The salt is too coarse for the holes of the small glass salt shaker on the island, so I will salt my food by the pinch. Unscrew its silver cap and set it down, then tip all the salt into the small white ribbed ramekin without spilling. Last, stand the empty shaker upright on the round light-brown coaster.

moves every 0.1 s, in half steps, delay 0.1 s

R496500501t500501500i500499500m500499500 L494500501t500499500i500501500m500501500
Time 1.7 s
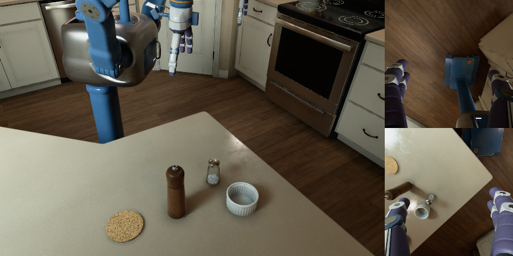C537 R495594460495600501524500597126t500425646i512574647m488574647e426563497 L561615617500600500476500403126t500575645i512426647m488426647e477559638

R495504497500514500500t500512500i500488500m500488500 L495506493496508503500t500488500i500512500m500512500
R500516492500536502500 L495520476489518508500i500512500m500512500
R509530482500562502500t500510499i500490499m500490499 L498542458478534514500t500489500i500511500m500511500
R519542474501588504500t500507499i500490499m500490499 L498560439469546518500t500493500i500511500m500511500
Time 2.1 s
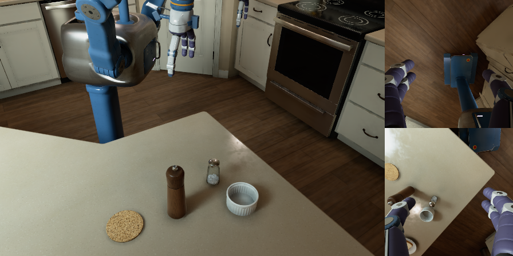C537 R495595458494600502539501592110t500436646i512562647m488562647e427563497 L561617614496600495468494406110t500564646i512437647m488437647e479560637

R523550469499604506500t500506500i500489500m500489500 L499574429461554518500t500494500i500511500m500511500
R520552468497608507500t500506500i500488500m500488500 L496574425458554516500t500495500i500511500m500511500
R516552468495610507500t500506500i500488500m500488500 L492574424454552515500t500494500i500511500m500511500
R515550471495608505500t500507500i500488500m500488500 L492572426451548511500t500493500i500511500m500511500
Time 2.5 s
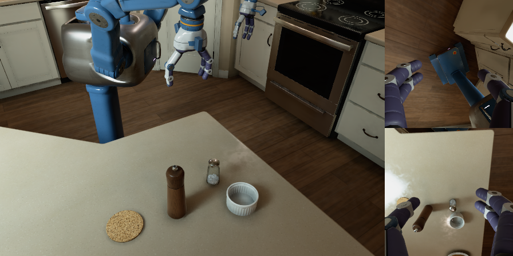C537 R501607451493600506594505534087t500444646i512548647m488548647e434568491 L560634596475593471436462433088t500556646i512451647m488451647e492568634

R515550471495608505500t500508500i500495500m500495500 L492574426451546507500t500492500i500504500m500504500
R517550470495610505500t500509500i500496500m500496500 L492576426448544504500t500491500i500505500m500505500
R517550470495610507500t500509500 L492574426445538500500t500491500
R515550471493608507500t500501500i500496500m500496500 L490574427445532498500t500502500i500501500m500501500
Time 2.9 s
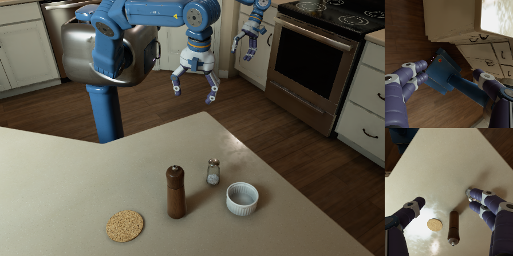C537 R505616445493599508595509469072t500453646i512542647m488542647e438572487 L560647583461580454424444468073t500547646i512458647m488458647e501576631

R513550471493610505500t500512499i500486499m500486499 L490576427444528495500t500493499i500509499m500509499
R513550473491610506500t500504500i500497500m500497500 L490576427443524491500t500498500i500501500m500501500
R513550473493610505500t500517498i500491499m500491499 L490576427443518489500
R513550471493608505500t500498500i500507500m500507500 L488576427444514486500t500498500
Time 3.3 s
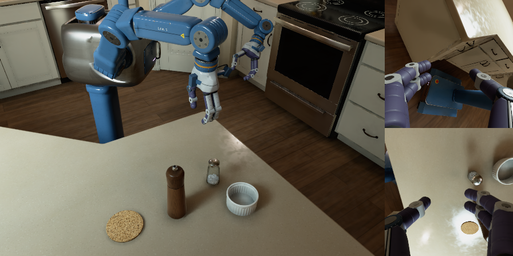C537 R510626439494600507545509411056t500461645i512534646m488534646e444577484 L558663567453559435418443506064t500543646i512462647m488462647e510589626

R511550471493608503500 L488576427446508482500
R511550473491610504500 L488578425445504480500
R509548474490608502500 L488576427447498478500
R509548474492608502500 L486576429450492475500
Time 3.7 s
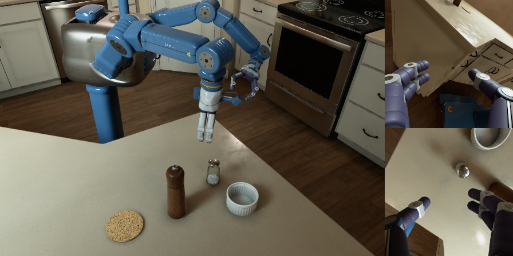C537 R515638431497600505461504408063t500460645i512540646m488540646e450585481 L557680549455534417413463532064t500541646i512460647m488460647e518609619

R509548474492608502500 L486576427452486471500
R508548476492604500500 L484576426455482470500
R503538483492586500500 L484566436464482472500
R498526490494562499500 L484552450473484477500
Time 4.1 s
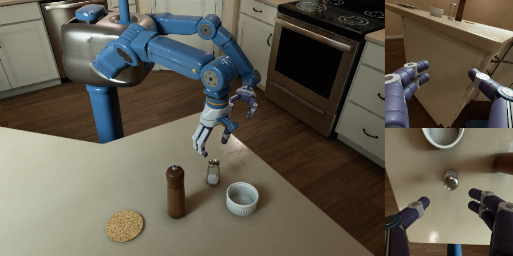C537 R519648425499600502411500455064t500459645i512540646m488540646e455590479 L556696534470515406405491529064t500541646i512460647m488460647e518626612

R494512499498534498500 L488528470485488485500
L491510487493494493500
R487500507500504500500
hold
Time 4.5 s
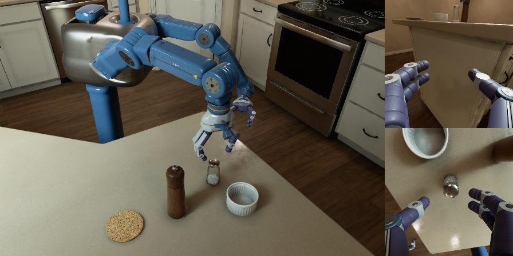C537 R520649424500600501405500469064t500459645i512540646m488540646e456592478 L556700530475510404403500525064t500541646i512460647m488460647e518631610

R487500507
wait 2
L492494502
R483500509 L490494502
L490494502
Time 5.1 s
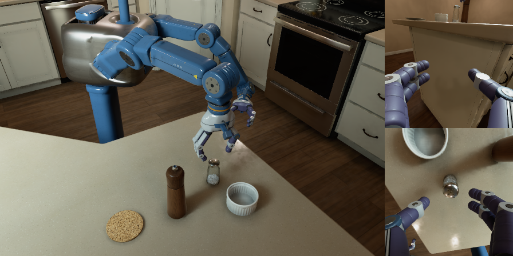C537 R520649424499600501405500469064t500459645i512540646m488540646e455592478 L556699530475510404403500525064t500541646i512460647m488460647e518631610

hold
hold
hold
R489508504498502498500t500505500i500495500m500495500
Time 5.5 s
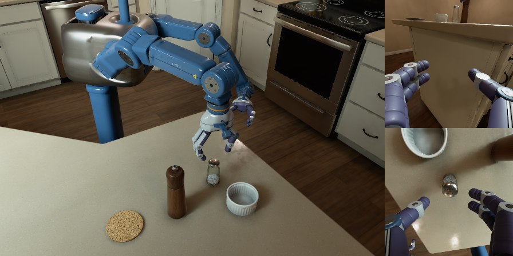C537 R520649424499600501405500469064t500459645i512540646m488540646e455591478 L555699530475510404403500525064t500541646i512460647m488460647e518631610

R488516502
R488526500t500505500i500495500m500495500
R488532500t500505500i500495500m500495500
R490532500t500505500i500495500m500495500
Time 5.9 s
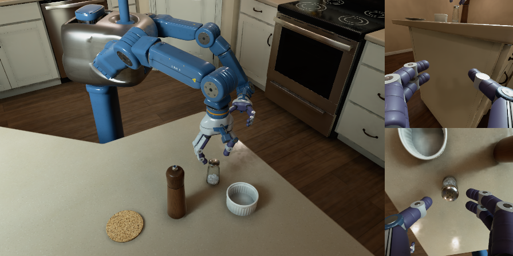C537 R520654423500600500405500469053t500465645i512535646m488535646e454592477 L555699530475510404403500525064t500541646i512460647m488460647e518631610

R488526502498500500500t500505500i500495500m500495500
R489518504498500498500t500505500i500495500m500495500
R487510507t500505500i500495500m500495500
Rt500505500i500495500m500495500
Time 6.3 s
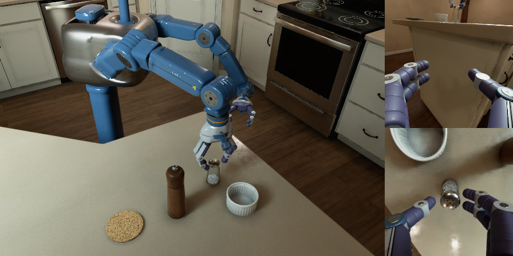C537 R520659423501600500405500468041t500471645i512529646m488529646e453592476 L555699530475510404403500525064t500541646i512460647m488460647e518631610

R489500504t500505500i500496500m500496500
Rt500505500i500496500m500496500
Rt500505500i500496500m500496500
Rt500505500i500496500m500496500
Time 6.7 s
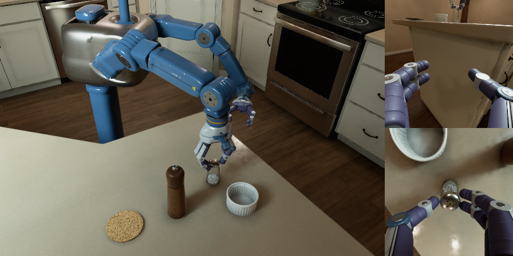C537 R520659423501600500405500468030t500477645i512524646m488524646e453592476 L555699530475510404403500525064t500541646i512460647m488460647e518631610

Rt500505500i500496500m500499500
Rt500499500i500496500m500501500
Rt500507498i500496499m500495499
Rt500520492i500486495m500484495
Rt500526488i500482493m500480493
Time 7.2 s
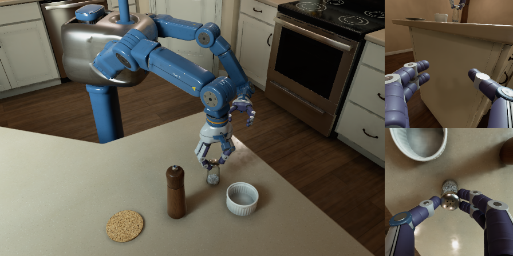C537 R520659423501600500405500468026t500480645i512521646m488523646e453592476 L555699530475510404403500525064t500541646i512460647m488460647e518631610

Rt500524489 L494494501
R489490504t500524489i500481493m500480493e546528507 L494488501e503536507
R489480504t500524489i500480493m500479493e546516507 L492476502e503526507
R489466506t500525488e546502507 L492464502e503512507
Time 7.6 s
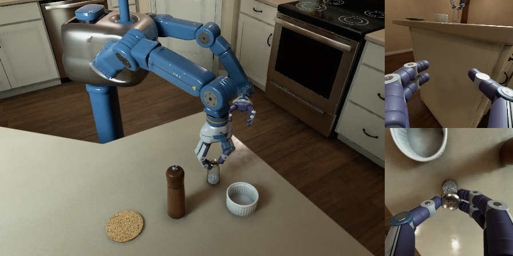C537 R520657423501600500405500468024t500481645i512521646m488523646e454591476 L556698530475510404403500525064t500541646i512460647m488460647e518629610

R487454507i500479492m500478492e546494507 L492452502e503502507
R487442505t500527486i500478491m500477491e547490509 L492440502e503490506
R487444505t500530484i500475490m500474490e549490509 L492442502e503492506
R487448505t500531483i500474489m500473489e548492507 L492448502e503496507
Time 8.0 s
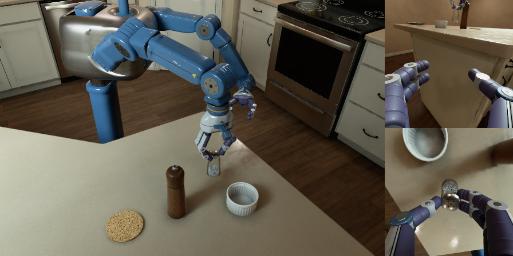C537 R520647423501600500405500468024t500481645i512521646m488523646e453582477 L555687530475510404403500525064t500541646i512460647m488460647e517619610

R489454504t500531483e548492507 L494454501e505504507
R489452504e548492507 L494450501e505500507
R487454507e548492507 L492450502e505500507
R487456507e548494507 L492452502e505504507
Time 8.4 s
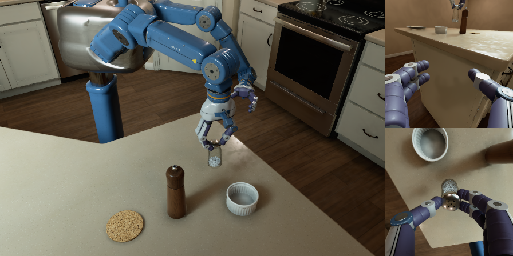C537 R520639423501600500405500468024t500481644i512521646m488523646e453575477 L556679530475510404403500525064t500541646i512460647m488460647e517612610

R485458505e548496507 L492456502e505508507
R487458505e550496507 L492456502e505508507
R487456505e550494507 L492454502e505504507
R487456507e550494507 L492452502e505504507
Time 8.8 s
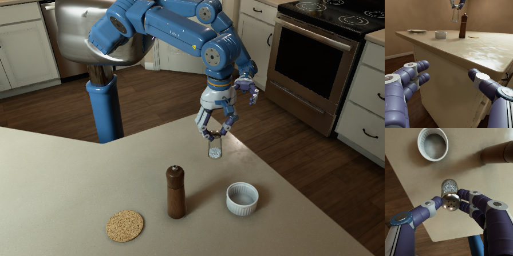C537 R520630423501600500405501468024t500481644i512521646m488523646e453566477 L555671530475510404403500525064t500541646i512460647m488460647e517603610

R485456505e550496507 L492454502e505506507
R485458505e550498507 L492456502e506510509
R487466505e552500506 L492464502e506518509
R487478507e552506506 L494474501e506528509
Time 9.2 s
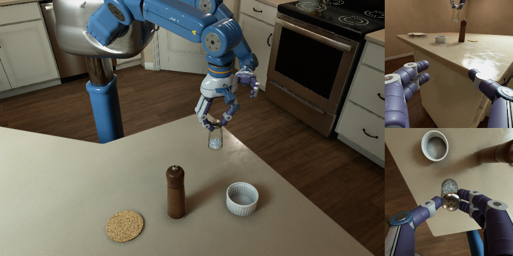C537 R520621423501600500405501468024t500481644i512521646m488523646e453557477 L555662530475510404403500525064t500541646i512460647m488460647e517594609

hold
L492496502
hold
R486496503
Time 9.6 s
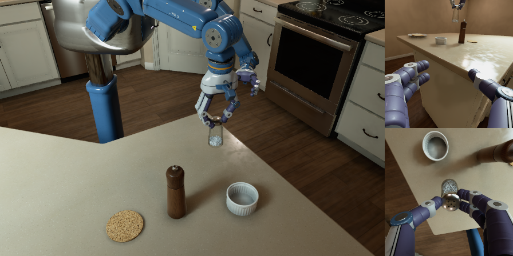C537 R520620423501600500405501468024t500481644i512521646m488523646e452553476 L556661530475510404403500525064t500541646i512460647m488460647e518592610

hold
R488498511
R495504525
R505512548
